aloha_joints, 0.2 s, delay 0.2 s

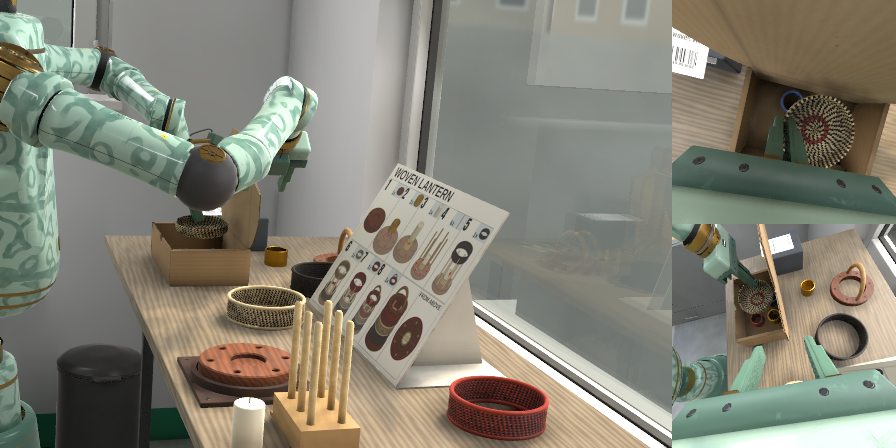R joints 73 29 -59 94 118 -89 -7, 502 -18 215, 1 66 -75, 100 0 1, 55. L joints 92 56 -104 128 84 -88 106, 432 227 102, 34 2 -94, 3 -100 -1, 4. Torso joints 362. Base. Camera 53 -1768 535, 31 93 -21, 95 -30 8
[1.612, 0.979, -1.811, 2.234, 1.464, -1.540, 1.846, 0.04, 1.275, 0.498, -1.034, 1.637, 2.062, -1.547, -0.124, 0.50, 0.362, 0.000, 0.000, 0.000]

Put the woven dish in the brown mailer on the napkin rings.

[1.604, 0.963, -1.849, 2.201, 1.417, -1.488, 1.823, 0.00, 1.276, 0.497, -1.033, 1.636, 2.063, -1.547, -0.124, 0.50, 0.361, 0.000, 0.000, 0.000]
